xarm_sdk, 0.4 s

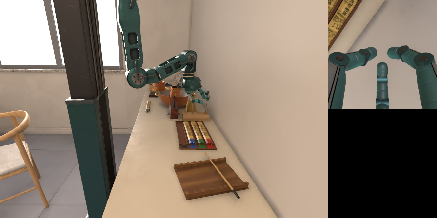R 439 93 189, 66 16 -73, 72 14 68, 20, tips 0 -18 153, 16 9 152, -16 9 152. Base. Camera 161 -778 460, 7 93 -35, 100 -7 1
arm.set_servo_cartesian([438.9, 93.0, 188.8, 137.1, -1.5, 102.4])
arm.set_gripper_position(115)
arm.move_thumb(0.0, -18.5, 152.7)
arm.move_index(15.7, 9.1, 152.4)
arm.move_middle(-16.0, 9.2, 152.5)
base.move(0.0, 0.0, 0.0)

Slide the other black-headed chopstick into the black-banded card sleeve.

arm.set_servo_cartesian([445.3, 10.4, 168.0, 143.3, -11.2, 73.8])
arm.set_gripper_position(118)
arm.move_thumb(0.0, -18.8, 152.8)
arm.move_index(16.1, 8.8, 152.5)
arm.move_middle(-16.2, 9.3, 152.6)
